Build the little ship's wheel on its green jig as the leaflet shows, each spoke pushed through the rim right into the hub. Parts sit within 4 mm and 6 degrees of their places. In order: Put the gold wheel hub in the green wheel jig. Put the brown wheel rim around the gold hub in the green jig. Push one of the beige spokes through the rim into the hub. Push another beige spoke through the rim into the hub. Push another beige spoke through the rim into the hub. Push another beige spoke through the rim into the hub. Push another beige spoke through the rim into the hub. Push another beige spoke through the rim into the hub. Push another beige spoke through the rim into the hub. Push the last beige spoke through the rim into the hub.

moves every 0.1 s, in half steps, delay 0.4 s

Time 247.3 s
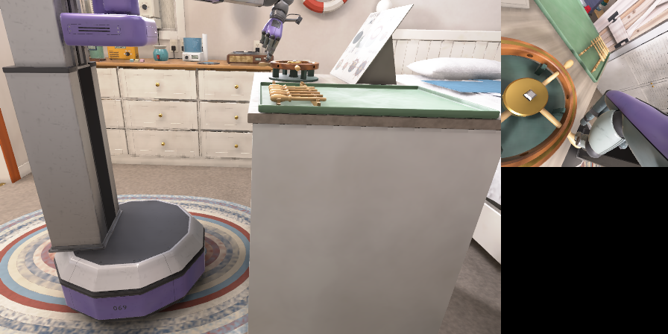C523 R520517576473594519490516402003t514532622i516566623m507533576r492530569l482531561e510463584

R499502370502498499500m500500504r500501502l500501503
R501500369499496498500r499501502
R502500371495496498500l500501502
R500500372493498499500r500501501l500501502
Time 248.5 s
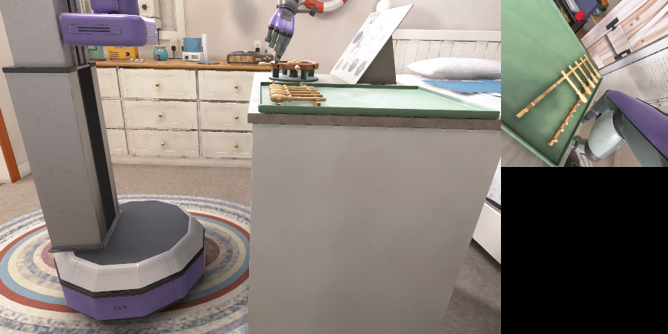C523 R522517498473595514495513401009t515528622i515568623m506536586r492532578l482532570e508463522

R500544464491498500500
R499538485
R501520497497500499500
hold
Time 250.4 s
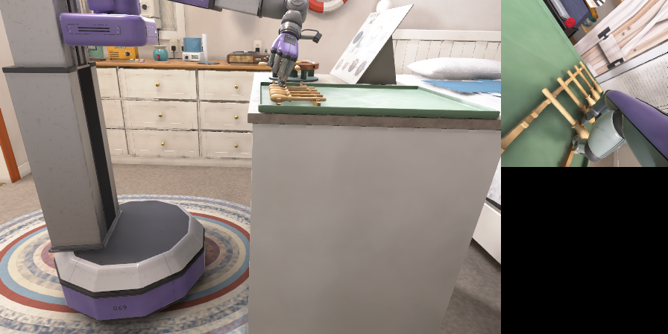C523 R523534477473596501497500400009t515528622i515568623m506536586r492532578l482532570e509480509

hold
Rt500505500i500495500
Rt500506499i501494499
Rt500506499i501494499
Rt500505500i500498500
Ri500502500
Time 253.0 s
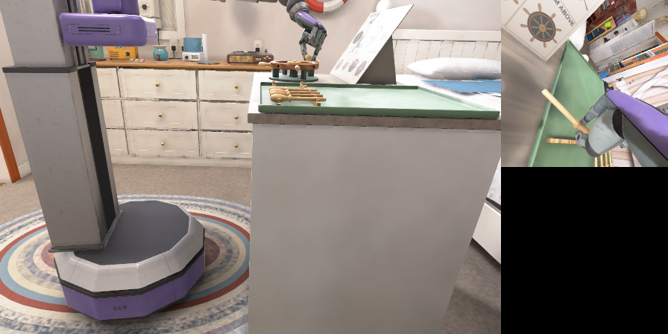C523 R552516518486592464593500464000t515537621i516562622m507532571r492528564l483531557e507466541

R565498597496412496500
R566498594496412496500
R568496594496412493500
R568496591498412492500
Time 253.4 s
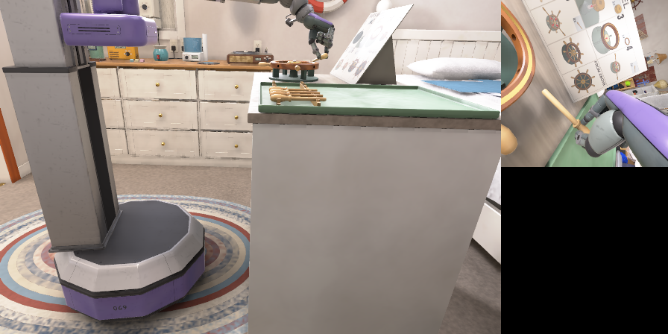C523 R566516538510590457597501524000t515537621i516562622m507532571r492529564l483531557e510466547

R568496591498412492500
R566500586501416493500
R559504578502422495500
R549514561502438495500
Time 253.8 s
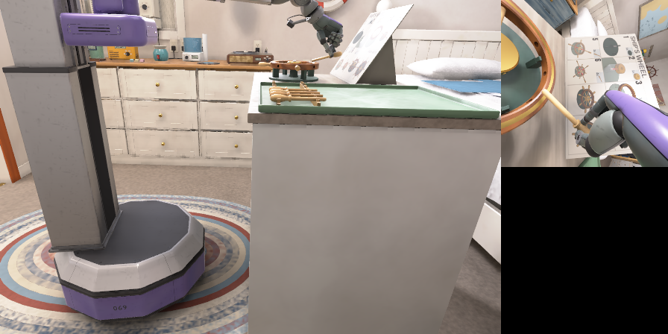C523 R581515558536587468565501576000t515537621i516561622m507532571r492529564l483531557e522467549

R532524542502458495500
R515524521503476496500
R505512506
R500502500
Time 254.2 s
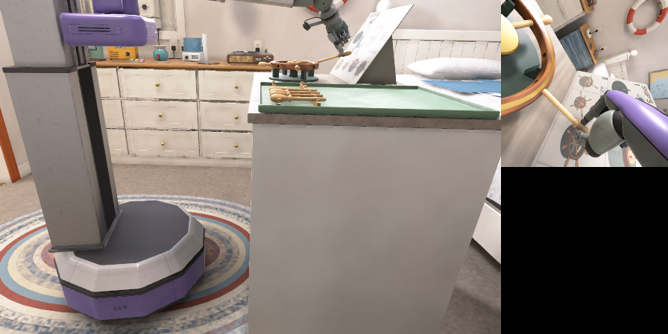C523 R593516575551585490518501598000t515537622i516561622m507532571r492529564l483531557e541469550

hold
hold
Rt503514494m500500499l501500503
hold
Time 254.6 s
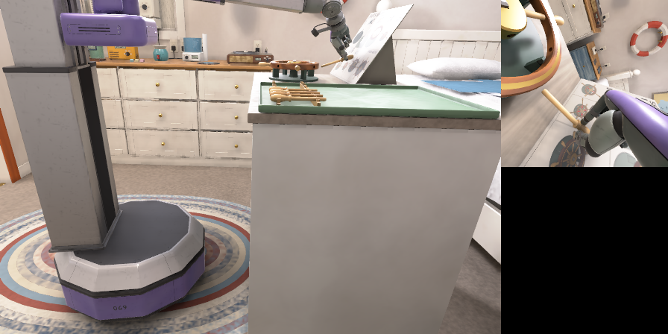C523 R596520578553585496507500600000t515537622i516561622m507532571r492529564l483531557e545473550

hold
Rt502514494l501500503
hold
hold
hold
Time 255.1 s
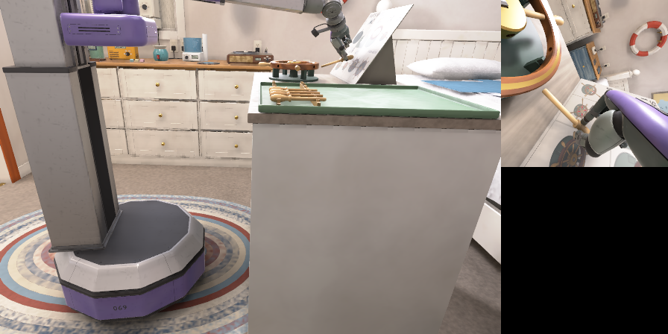C523 R596520578553585496508500600000t515537621i516561622m507532570r493529564l483530558e545473550

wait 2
R499498498501500506500
R499498498502500513500
R499502498501500515500
R495506498501500515500
R493510499502500517500
R493512499501500520500
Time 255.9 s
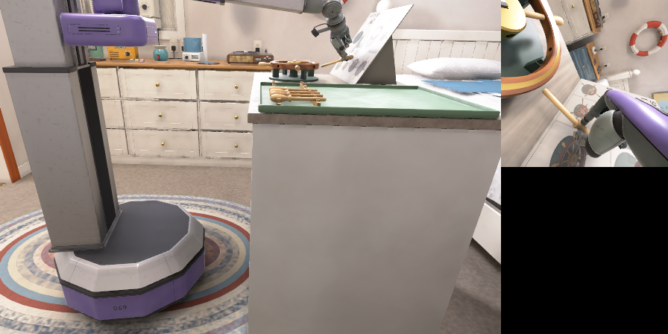C523 R596520578551586496508500600000t515537621i516561622m507532570r493529565l483530559e547472550

R491514500501500520500
R488514499501500520500
R488514499503500519500
R486514498503500519500
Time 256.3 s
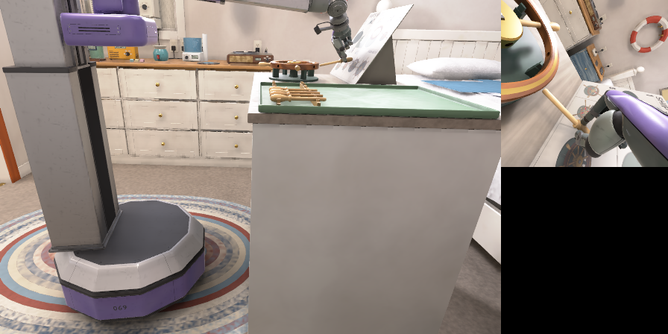C523 R595522578540591497508500600000t515537621i516561622m507532570r493529565l483530559e551472549

R479508499502500513500
R471500501
R463496503
R459498503
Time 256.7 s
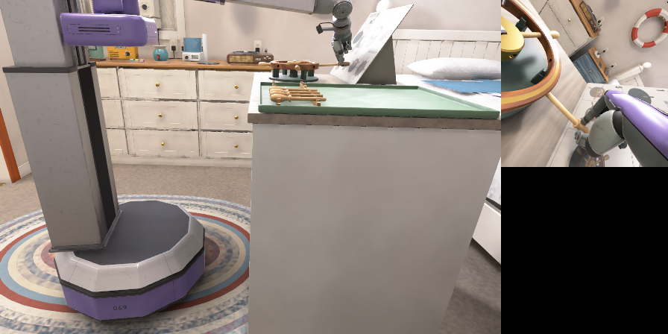C523 R592526579528596498508500600000t515537621i516561622m507532570r493529565l483530559e555474549

R458498501
R462498501
R473498500
R482498500
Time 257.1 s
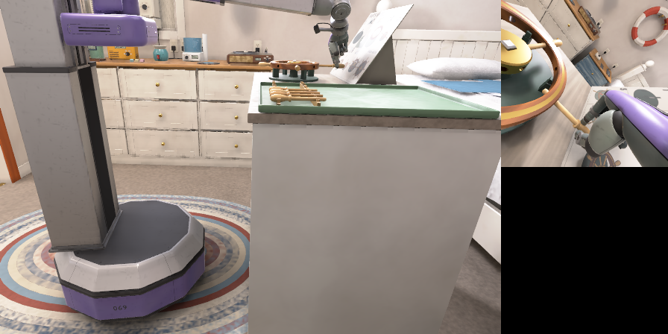C523 R586527579524597498508500600000t515537621i516561622m507532570r493529565l483530559e550474549

hold
hold
hold
hold
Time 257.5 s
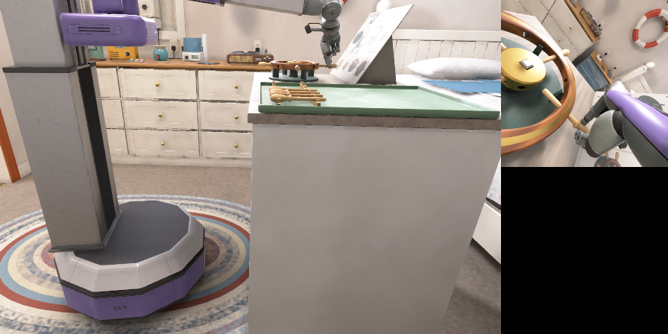C523 R580527579524597498508500600000t515537621i516561622m507532570r493529565l483530559e544474550

hold
R495496498
R492496497
R490496498500502500500
R487498497
R482498500
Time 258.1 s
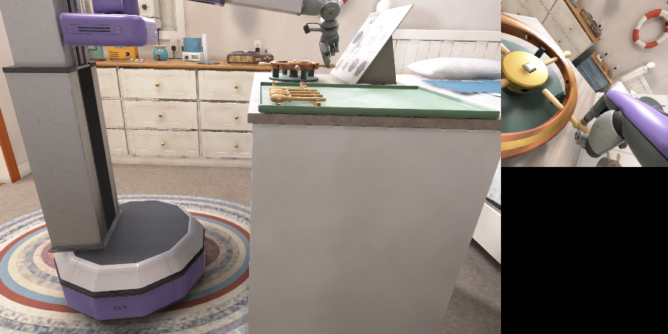C523 R579527579524597498508500600000t515537621i516561622m507532570r493529565l483530559e544474550

R479498499
R482498500
R484498499
hold
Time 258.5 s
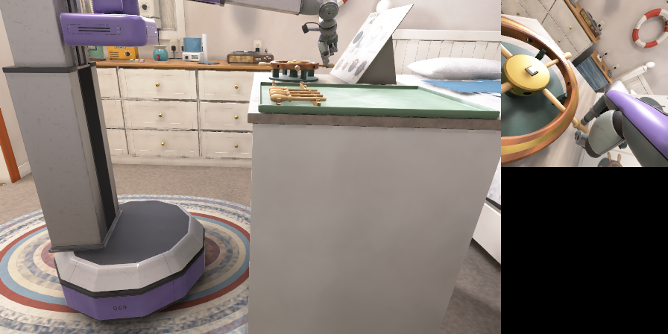C523 R577527579524597498509500600000t515537621i516561622m507532570r493529565l483530559e541474550

hold
hold
Rt501507498i501494499r500500499l500500501
R495498498t499500500i499500500r500500499l501500500
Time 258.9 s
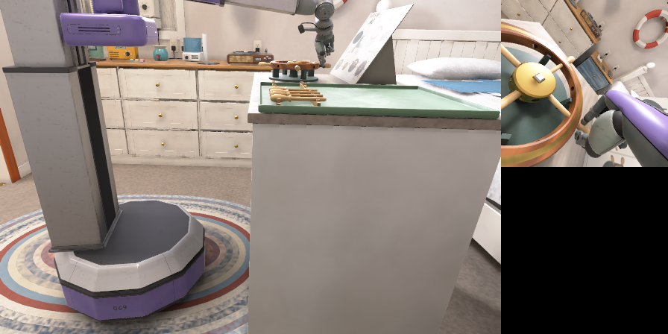C523 R574527580524597498509500600000t515537621i516561622m507532570r493529565l483530559e538474550

Rt500499500i500501500r499500500l501500500
R495494498r499500500l501500500
R495476494500504500500t501500499i500501500r499500500
R491458487500510500500t501499499i500501500r500500499
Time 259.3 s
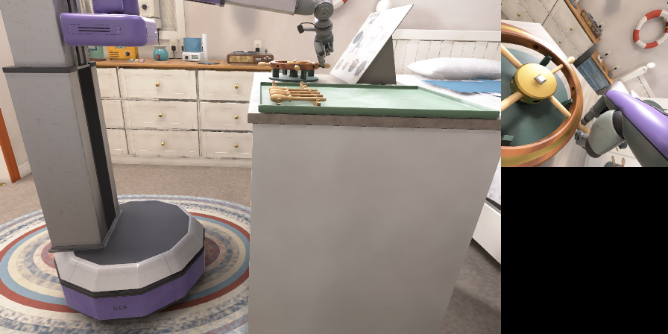C523 R574527580524597498509500600000t514536622i516562622m507532570r493529565l483530559e538474550

R482450464499528498500t500495500i499505501m500500501r500500501l500500501
R469454439499548498500t500493501m500500503r500500504l500500502
R456470413499568498500m500502511r499502509l500501508
R448486394500584500500m500501507l500501506
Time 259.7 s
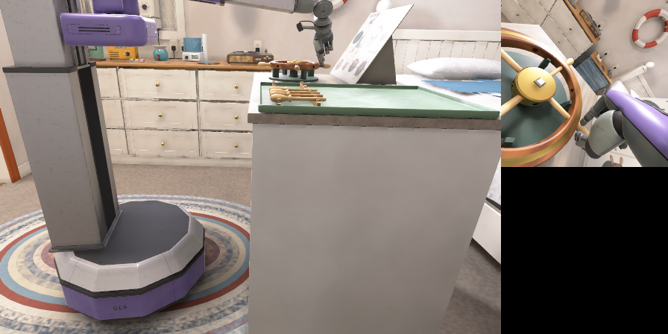C523 R573523578524597497512500599000t515535621i516563622m507532570r492528565l483530559e536470549

R446498384499592498500t500498500m500500507r499501506l500501504
R444500380499596498500m500502507r500501503l500501502
R444500380497596499500m500503507r500501504l500502505
R444498380497596499500
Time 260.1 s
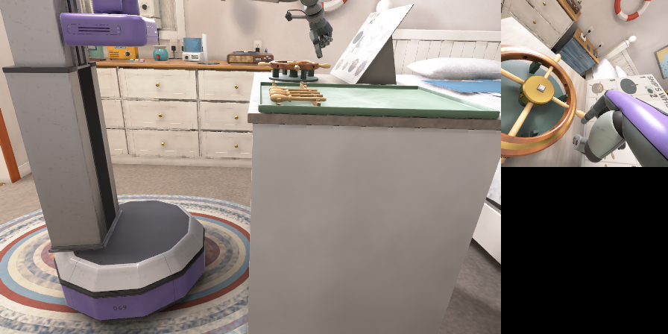C523 R565517562520597487553500585007t515529622i515568623m507533578r492530573l482530565e518465541

R447498381496596500500m499501502
R448498379496596500500
R447500377496598500500m500500501l500500501
R446500375496598500500
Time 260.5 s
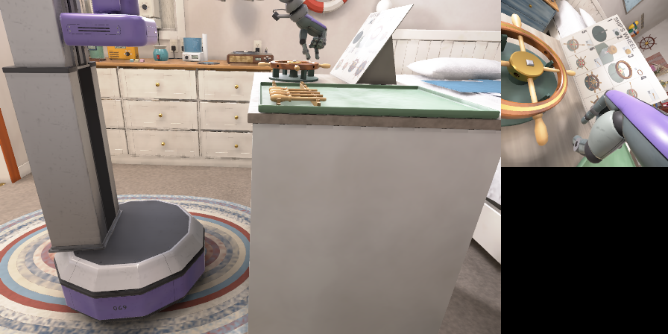C523 R554517537508597478595500532009t515528622i515568623m507536585r492531578l482532569e500465536

R446498375495598503500
R448498374495598503500
R448500374496596504500
R446500375497596504500
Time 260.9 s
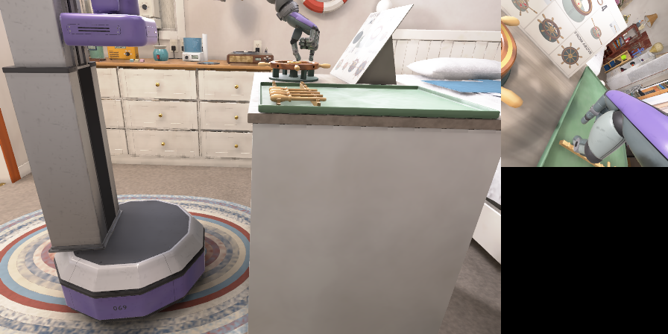C523 R543517513492597477594500466009t515528622i515568623m506536587r492531578l482532570e494465531

R448500379497594504500
R450504384497590504500
R457520403497574504500
R469538430497554504500
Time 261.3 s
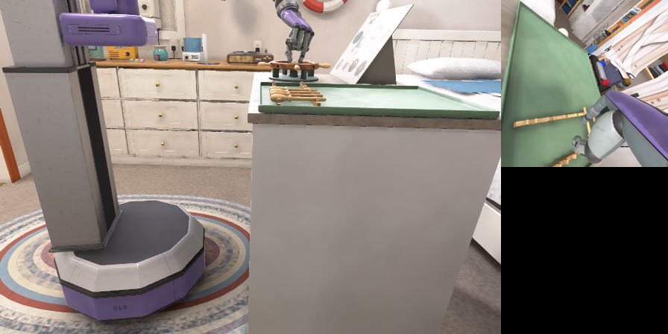C523 R531517488478597487552501415009t515528622i515568623m507536587r492531578l482532570e500465519

R483544462497530504500
R492540484499514503500
R496522496
hold
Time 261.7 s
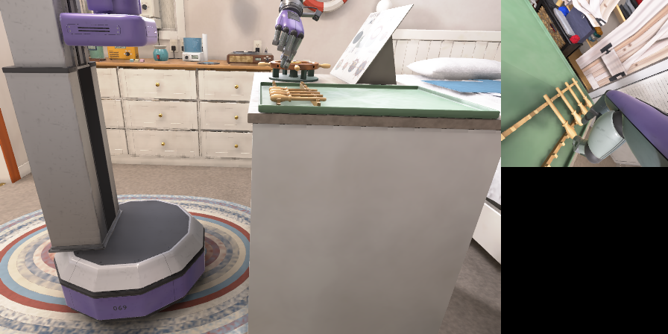C523 R523521469474596500503500400009t515528622i515568623m507536587r492531578l482532570e508469503

hold
hold
hold
hold
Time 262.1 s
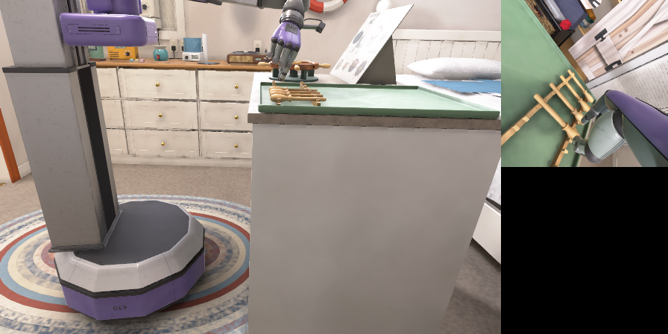C523 R522526466473596501496500400009t515528622i515568623m507536587r492531578l482532570e509473501

hold
R500508500
R500518500
R501528502
R501532502
R500528500
R499518498
R497508499
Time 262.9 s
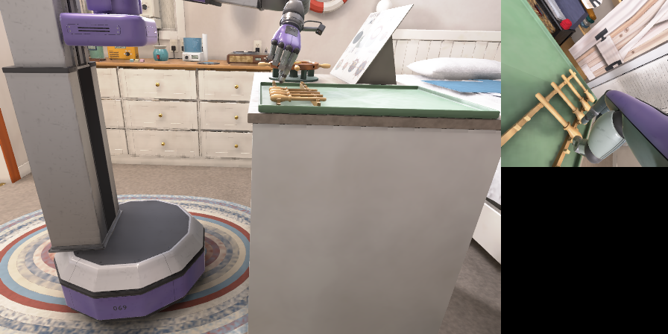C523 R522529466472596501497500400009t515528622i515568623m507536587r492531578l482532570e509476501

hold
hold
hold
Rt500503500i500495499
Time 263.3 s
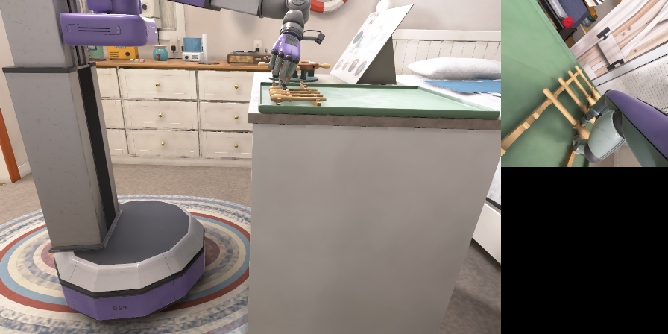C523 R522534466472596501497500400009t515528622i515568623m507536587r492531578l482532570e510480501

Rt500504500i501494499
Rt500504500i500496499
Rt500504500i500501500
Rt500504500
Rt500504500i500503501
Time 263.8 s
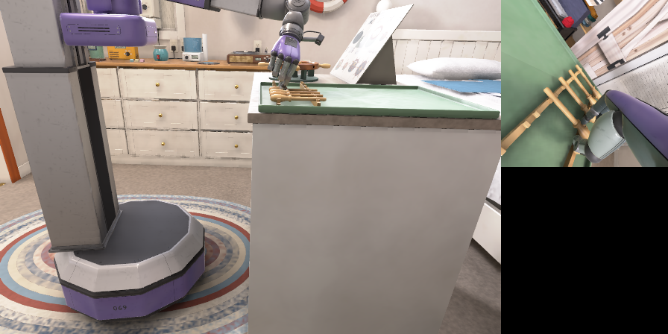C523 R522534467473596501497500400005t515530622i516564622m507536587r492531578l482532570e509480501

Rt500504500i499507501
Rt500504500
Rt500502499i500498500r500500499
Rt501507497i501490499m500499497r500499497l501499498
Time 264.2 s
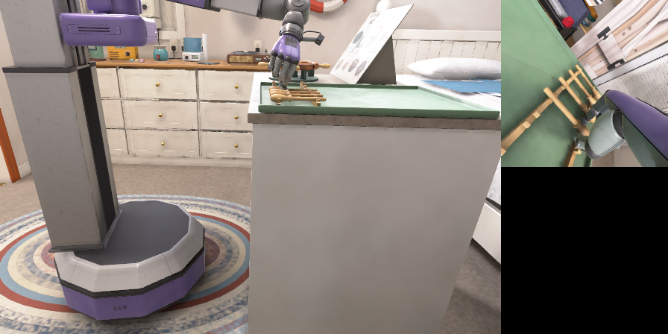C523 R522534467473596501497500400001t515534622i516565622m507536587r492531578l482532570e509480501

Rt501512495i502485497m500498496r500499496l502499496
Rt502513495i502488497m500498496r500499496
Rt502515495i502487497m500498496r500499496l502499496
Ri502488497m500498496r500499496l501499496
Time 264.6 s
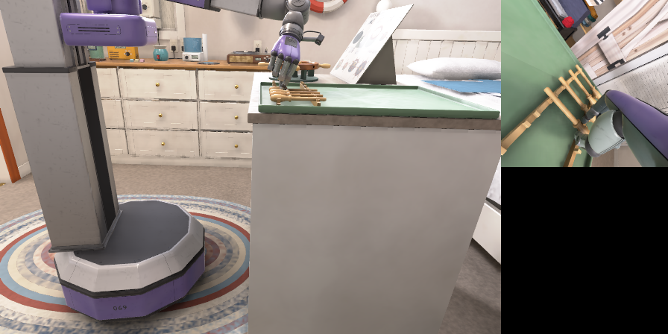C523 R522534467473596501497500400000t515536622i515565623m507536586r492531578l482532570e509480501

R500488500m500499496r500499496l501499496
R499468498m500499496r500499496l501499496
R502442504500496500500t501515494m500499496r500499496l501500497
R509420513500488500500m500499496r500499496l501500497
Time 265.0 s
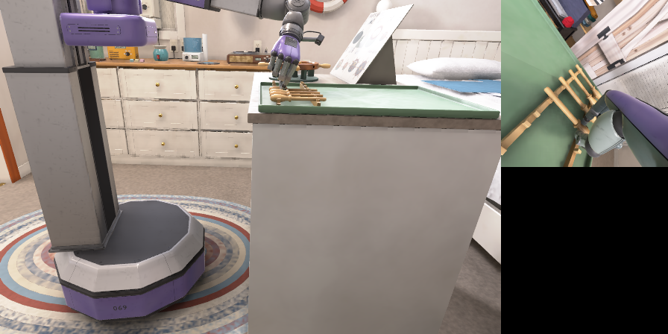C523 R522534467473596501497500400000t515537622i516562622m507533581r492530573l483531564e509480501

R524424535500470500500m500499496r500499496
R541450560501450502500t502513495i502487497m500499496r500500496l500501498
R557476581501432502500
R568492595500420500500m500500497r500500497l500501499
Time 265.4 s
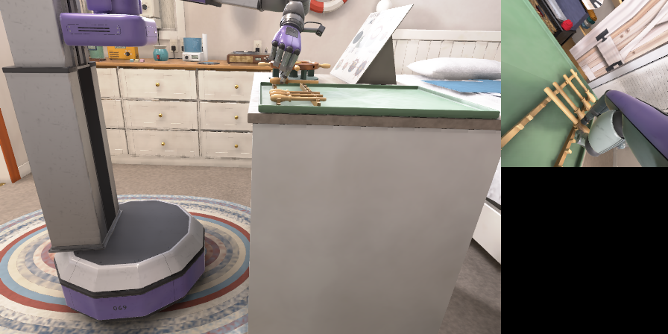C523 R523524468473596500500500400000t515538621i516563622m507532576r492528569l484530560e509471502

R571498601499416498500
R573500604499412498500
R575500603502412499500m500501498r499501498
R574500602502412499500
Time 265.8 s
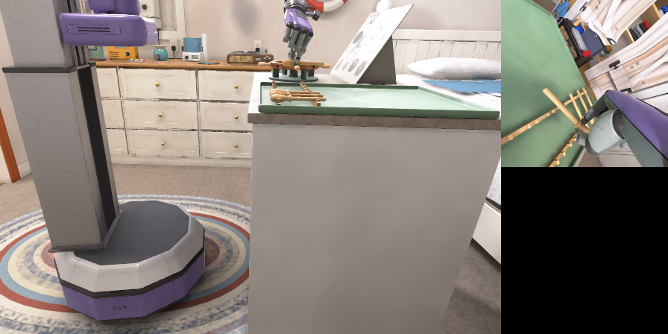C523 R534517482474596488542500409000t515538621i516563622m507531572r492528566l483531557e507466516

R574498602501410497500
R571498601501410497500
R570500599504412498500
R572500598504412498500
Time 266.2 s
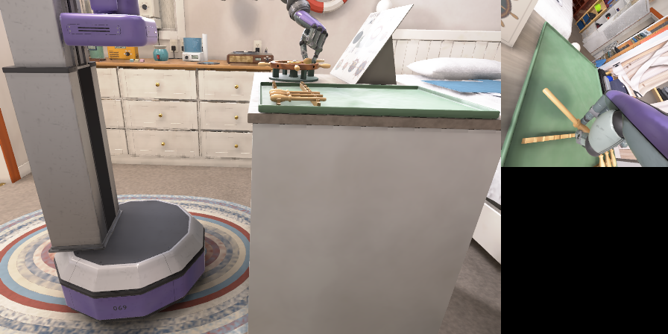C523 R549517503484595475587501450000t515538621i516563622m507532570r492529564l483531556e506466528

R572498598504412498500
R570498594503414496500
R561512581503426496500
R547532561504444498500
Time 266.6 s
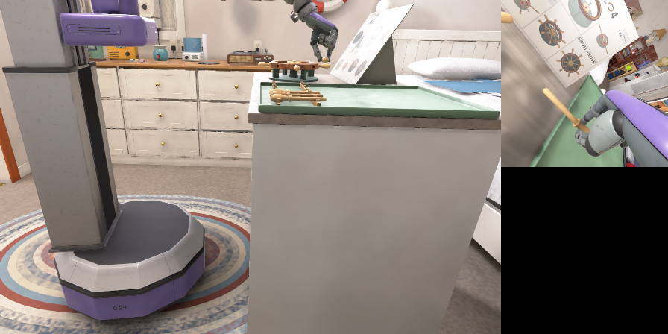C523 R564517523502595470599501510000t515538621i516563622m507533570r492529564l483531556e511466532

R531544538502462499500
R514544518502482499500
R503532505
R498514501503498501500t503513495r500500498
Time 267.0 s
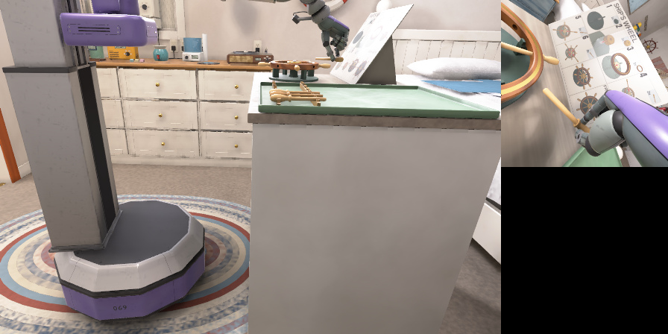C523 R577520541517595475582501558000t515538621i516563622m507533570r492529564l483531556e523468534

hold
R499500498502500499500
hold
hold
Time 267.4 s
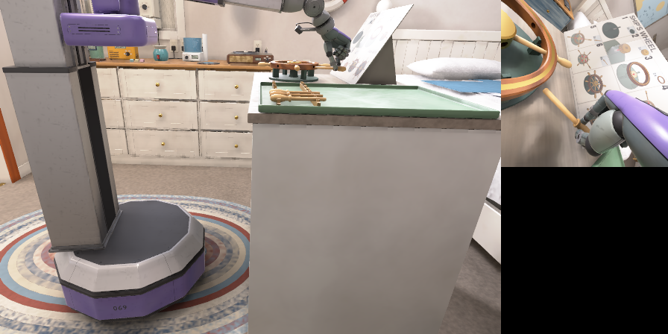C523 R579527543519596477576501565000t515538621i516563622m507533570r492529564l483531556e526474534

Rl501500503
hold
hold
hold
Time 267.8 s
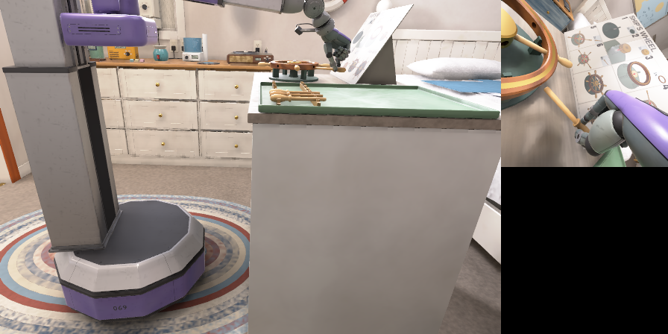C523 R580527543519596478576500565000t516538621i516563622m507533570r492529565l483531558e526474534

Rl501500503
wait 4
R496496500503498501500
R493496499504498503500
hold
R496498500
R493498504
R489498510
R483498515
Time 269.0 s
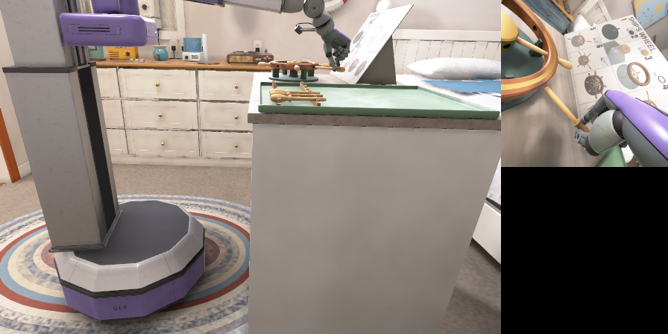C523 R579527543518596479576500565000t516538621i516563622m507533570r492529565l483531558e526474533

R478498522
R471498531
R465498538
R465496538
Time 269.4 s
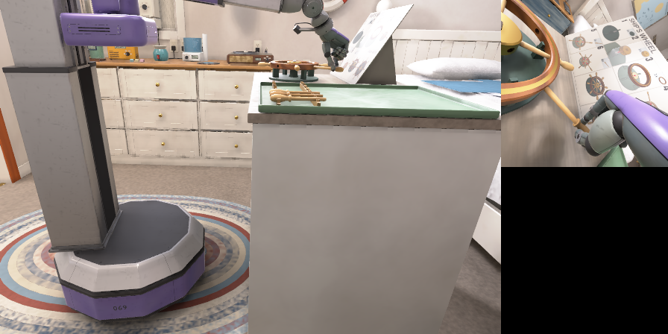C523 R577527545518596479576500565000t516538621i516563622m507533570r492529565l483531558e524474535

R469496536
R477498525
R485498514503498501500
R492498506
